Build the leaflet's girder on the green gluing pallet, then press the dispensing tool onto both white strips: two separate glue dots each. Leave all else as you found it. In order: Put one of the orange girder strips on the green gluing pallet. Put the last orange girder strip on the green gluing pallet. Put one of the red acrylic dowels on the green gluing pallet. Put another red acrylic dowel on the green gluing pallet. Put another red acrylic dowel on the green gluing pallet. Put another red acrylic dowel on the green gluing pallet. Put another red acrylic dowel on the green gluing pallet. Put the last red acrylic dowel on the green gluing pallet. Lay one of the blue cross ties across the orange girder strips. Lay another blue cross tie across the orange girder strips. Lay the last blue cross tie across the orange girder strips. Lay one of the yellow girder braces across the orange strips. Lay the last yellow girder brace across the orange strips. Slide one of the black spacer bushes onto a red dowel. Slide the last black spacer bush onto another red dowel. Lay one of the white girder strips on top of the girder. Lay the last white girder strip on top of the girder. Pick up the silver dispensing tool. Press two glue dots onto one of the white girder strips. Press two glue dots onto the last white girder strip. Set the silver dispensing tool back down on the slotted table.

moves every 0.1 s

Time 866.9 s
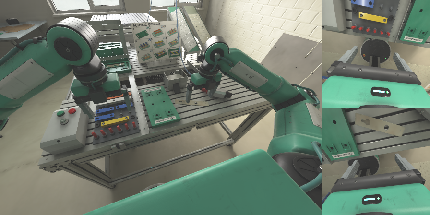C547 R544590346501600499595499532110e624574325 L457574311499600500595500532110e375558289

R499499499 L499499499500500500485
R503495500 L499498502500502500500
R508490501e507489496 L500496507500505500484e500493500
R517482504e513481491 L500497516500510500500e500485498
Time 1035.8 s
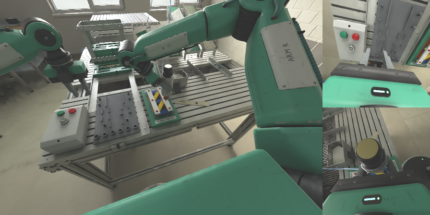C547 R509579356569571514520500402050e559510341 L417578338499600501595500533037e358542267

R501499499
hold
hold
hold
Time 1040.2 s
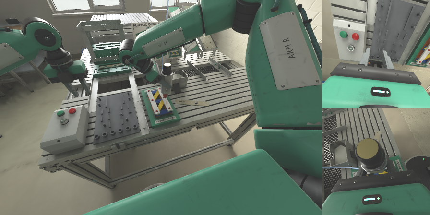C547 R508579363570571513519499402050e555505338 L417578338499600501595501533037e358542268

R487498541
R490502535
R494505522
R497507510
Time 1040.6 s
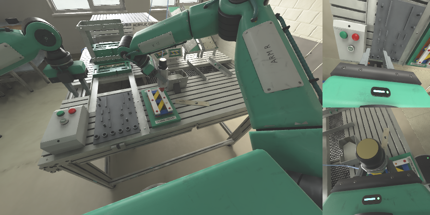C547 R504581376570570513519499402050e549510340 L417578338499600501595501533037e358542267

R499508502
R500507499e496504501
R501506499e496503501
R501503499
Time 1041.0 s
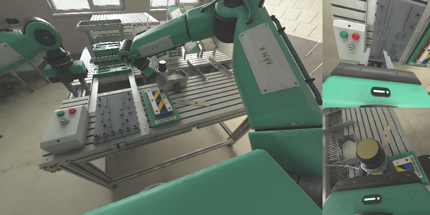C547 R503584376570570514519500402050e547511341 L417578338499600501595500533037e358542268

R501500499
R501494499
R500487499
R492484496
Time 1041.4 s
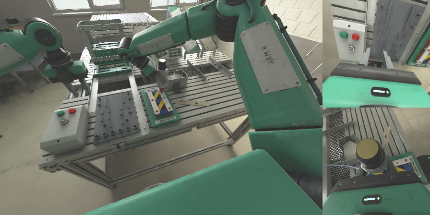C547 R503582376570570513519499402050e547510340 L417578338499600501595501533037e358542267

R482486492
R471491489
R466497488
R472503490
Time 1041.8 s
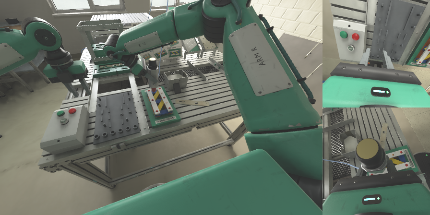C547 R490579372570570513519499402050e538511339 L417578338499600501595500533037e358542267

R482506493
R493507496
R499508498
R502508499
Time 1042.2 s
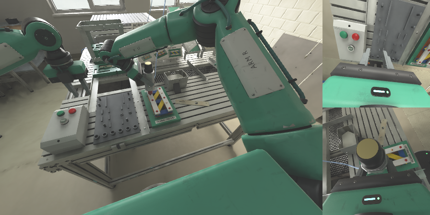C547 R487583371570570513519500402050e534514339 L417578338499600501595500533037e358542267

R501506499
R501502499
R501500499
R501494499
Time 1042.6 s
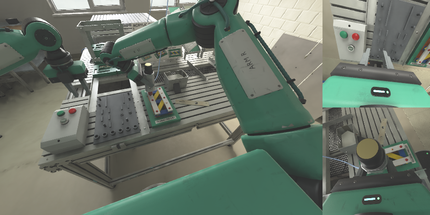C547 R487584371570570514519500402050e533514339 L417578338499600501595500533037e358542268

R502487497e501493497
R505484487e503484493
R509486475e504476488
R512491463e508476488
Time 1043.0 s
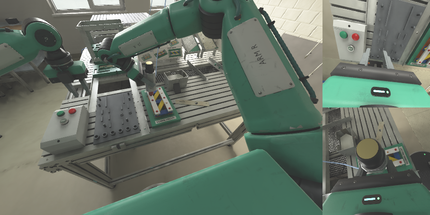C547 R490579364570570514520500402050e535507336 L417578338499600501595500533037e358542267

R514497458e511483492
R512502465e509491496
R509505476
R504507488
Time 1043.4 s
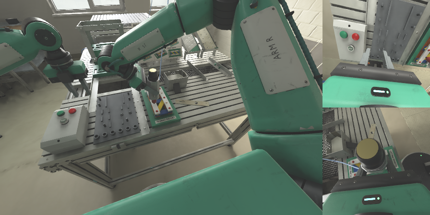C547 R494581351570570514520500402050e539502334 L417578338499600501595500533037e358542268

R502509495
R501508499
R501506499
hold
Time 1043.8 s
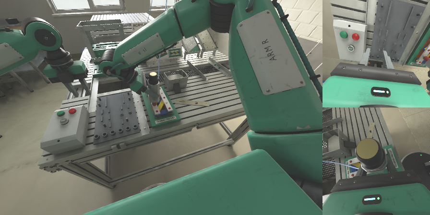C547 R494584351570570514519500402050e538504335 L417578338499600501595500533037e358542268

hold
R501494500
R501487500
R501480499
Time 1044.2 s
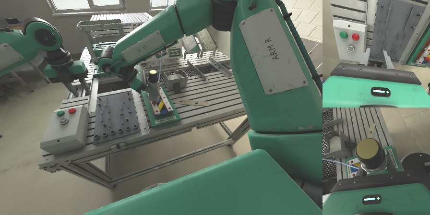C547 R494581351570570514520499402050e539503334 L417578338499600501595500533037e358542267

R501478498
R501484499
hold
hold
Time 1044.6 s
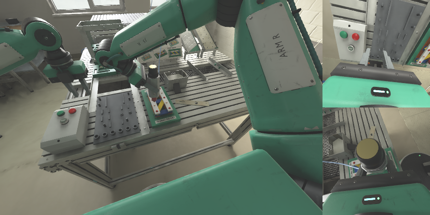C547 R494576351570570514519500402050e541500333 L417578338499600501595500533037e358542268

hold
hold
hold
R506497501501501503500
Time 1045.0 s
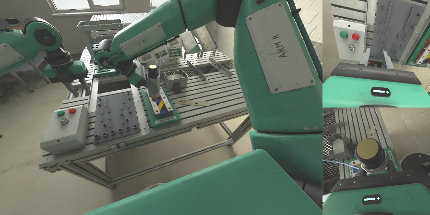C547 R494577351569571514519500402050e541500333 L417578338499600501595500533037e358542268

R514496504501502507500
R525498508501503511500e540496502
R534501511501504515500e553498502
R539504513501504517500e563503502
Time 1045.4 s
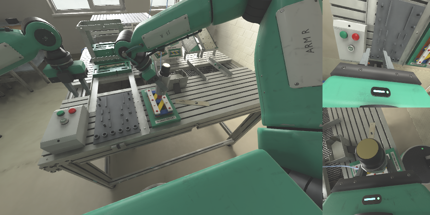C547 R506577355556582512514504401050e557498333 L417578338499600501595500533037e358542268

R540506514501504518500e566508500
R539507514502505518500e567512496
R539506514502505517500e566516492
R539507513501505517500e565521489
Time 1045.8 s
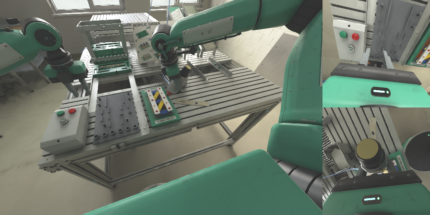C547 R522581362533594510506509401050e586503332 L417578338499600501595500533037e358542267

R539508514501505517500e564525486
R538508514502505518500
R538509514502505518500e562542482
R538509514502504517500e557546479
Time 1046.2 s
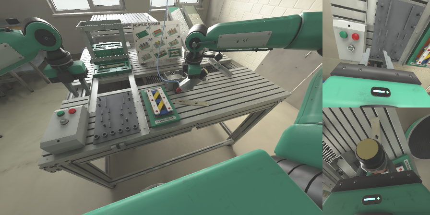C547 R538586369507599510495511401050e615517325 L416578338499600501595501533037e358542268

R538510514502505517500e550541474
R537510514502505517500e545537470
R537510514502505517500e539535469
R536511514502505518500e534534468
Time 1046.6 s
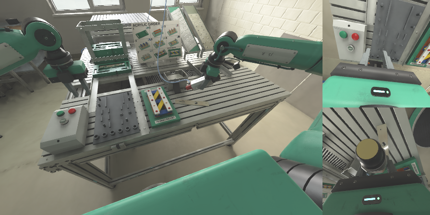C547 R554592376482598513485510402050e635534313 L416578338499600501595501533037e357542268

R536512513502505518500
R536514513502505517500
R535515513502504517500
R534516514502504517500
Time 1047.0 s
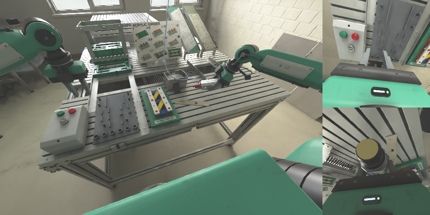C547 R569599382458589516477507403050e646548299 L416578338499600501595501533037e357542268

R533518513502505517500
R529520510501505516500
R523520508501504514500
R515518506502503512500
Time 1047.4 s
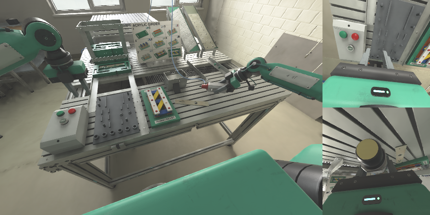C547 R580609387440577521469502405050e650555291 L416578338499600501595501533037e357542268

R509516503502503509500
R504513501501502506500
R501510499500501504500
R500507499
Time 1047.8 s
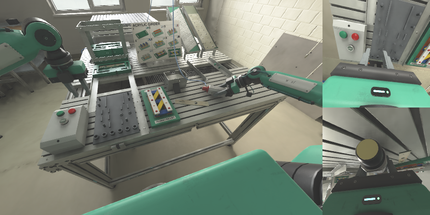C547 R582615388434571523467500406050e651556290 L416578338499600501595501533037e357542268

R500505499
R499503498
R499502498
hold
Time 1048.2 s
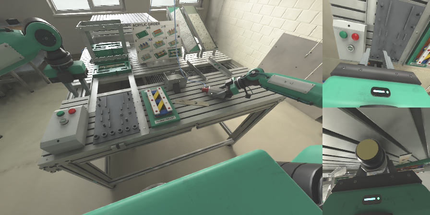C547 R582617388433571523467500406050e651557291 L416578338499600501595501533037e357542268

hold
hold
R500498499
hold
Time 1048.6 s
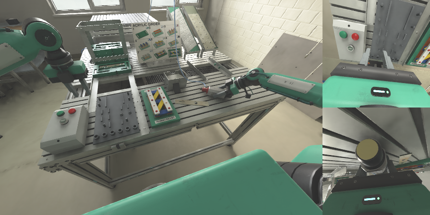C547 R582617388433571523467499406050e651556291 L416578338499600501595501533037e357542268

hold
hold
hold
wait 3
R500497499500500500530
